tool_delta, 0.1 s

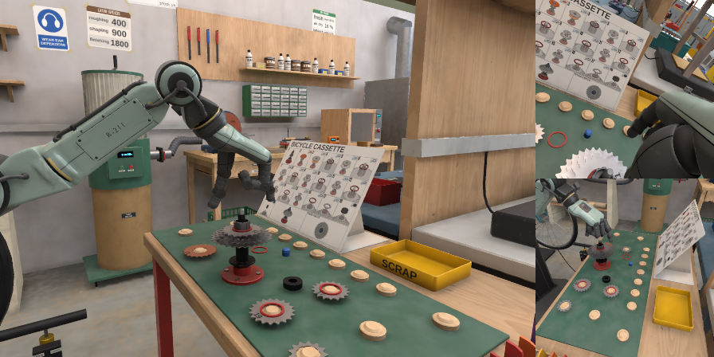R -50 163 689, -4 99 17, 93 -3 37, 71, tips 19 -5 148, 20 118 150, 8 52 89, -13 49 79. Base. Camera 340, 0 18 98, 100 0 0

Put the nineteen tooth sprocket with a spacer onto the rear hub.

R471500491500497500490t500507500i500491500m500500500r500500500
